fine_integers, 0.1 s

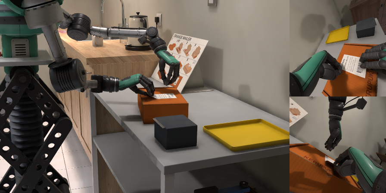R 464 54 865, 74 -18 -65, 63 -18 76, 0, tips 15 41 124, 22 52 125, 4 54 124, -12 51 121, -28 50 109. L 550 84 899, -12 -7 -99, -54 84 0, 0, tips 15 -41 124, 21 -51 126, 5 -50 125, -13 -51 122, -27 -53 110. Base. Camera -42 -1318 1249, 32 91 -26, 94 -33 0
46375,5369,86540,18928,14521,6858,0,1550,4123,12393,2200,5227,12543,365,5350,12429,-1179,5140,12130,-2768,5024,10881,54977,8427,89930,8467,-28855,557,0,1464,-4113,12359,2122,-5096,12565,461,-4956,12480,-1251,-5096,12175,-2735,-5319,10959,0,0,0

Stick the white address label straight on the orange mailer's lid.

46447,5375,86493,18951,14525,6853,0,1683,5353,11962,2032,4357,12195,465,5150,12429,-1179,4740,11930,-2762,5045,10890,54386,4652,87697,8254,-28909,572,0,1534,-4387,12307,2054,-4789,12484,430,-4809,12394,-1250,-5121,12170,-2739,-5402,10958,5,1,0
